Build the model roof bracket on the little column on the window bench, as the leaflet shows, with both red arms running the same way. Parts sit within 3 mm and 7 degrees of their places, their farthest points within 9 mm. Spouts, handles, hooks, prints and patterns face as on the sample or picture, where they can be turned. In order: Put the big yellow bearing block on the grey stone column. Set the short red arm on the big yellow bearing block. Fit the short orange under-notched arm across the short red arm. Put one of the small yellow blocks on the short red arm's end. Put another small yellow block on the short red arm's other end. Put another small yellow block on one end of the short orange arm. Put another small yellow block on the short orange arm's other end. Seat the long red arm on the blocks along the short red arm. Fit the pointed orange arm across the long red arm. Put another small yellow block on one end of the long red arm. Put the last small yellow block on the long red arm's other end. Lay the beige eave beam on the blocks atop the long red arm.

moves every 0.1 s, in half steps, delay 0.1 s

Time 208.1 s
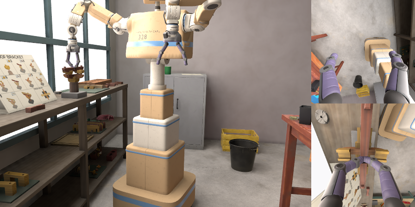C510 R365516681499600500597501476000t500496643i500506645e375408721 L519504575500600500410500544126t500575646i500426647e568425591

R501530506
R502530504t500499503
R501500503t500503499i500492497
Rt500515492i500476486
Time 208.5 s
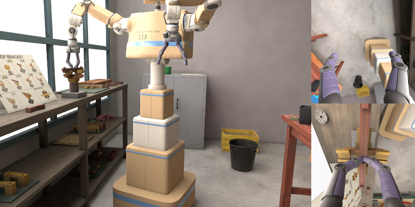C510 R365516681499600500597501476000t500494645i500506645e374409721 L520504575499600500410499544126t500575646i500426647e568425591

R498502503500500500500t500527482i500461470
Rt500528481i500460468
Ri500460469
hold
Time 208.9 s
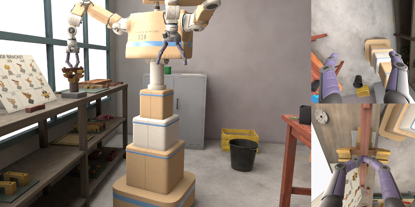C510 R364516681499600500597501476000t500496644i500505645e374408721 L519504575500600500410500544126t500575646i500426647e568425591

R505494503
R505480503
R503466502
R503460502
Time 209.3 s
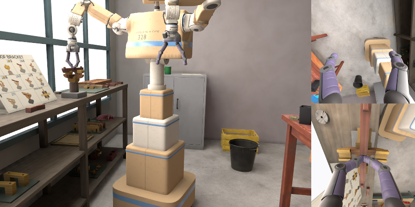C510 R364514681500600500597500476000t500496644i500505645e375408722 L519504575500600500410500544126t500575646i500426647e568425591

R503466502
R503482502
hold
hold
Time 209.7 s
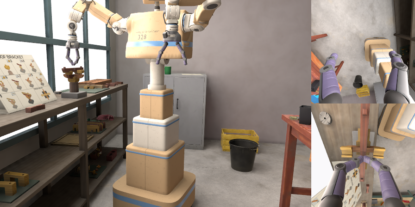C510 R365509681500600500597500476000t500496644i500505645e377405724 L519504575500600500410500544126t500575646i500426647e568425591

R502496501t500522486i500466476
R502494501t500518489i500471481
R502474504500506500500t500511492i500480487
R502452511500516500500t500495498i500500497
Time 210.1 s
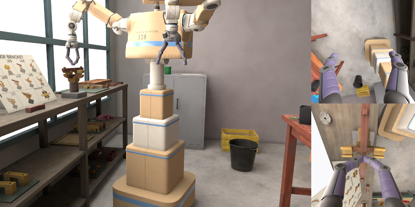C510 R364509681500600500597500476000t500495644i500505645e377404724 L519504575500600500410500544126t500575646i500426647e568425591

R506444542500532500500t500483501i500516501
R508456579500544500500t500482502i500519503
R508488608500546500500t500487502
R509522623500542500500t500496501i500507501e514524602
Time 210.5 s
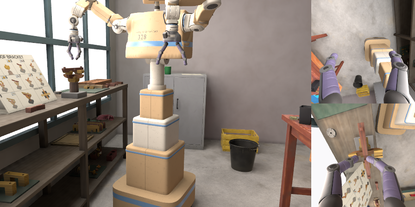C510 R365500692499600500588500453024t500478645i500519646e380401736 L519504575500600500410500544126t500575646i500426647e568425591

R509544625501538498500e521522588
R510548628501538498500t500501501e532512578
R511546626502536501500i500499500
R512544625502536501500t500501500
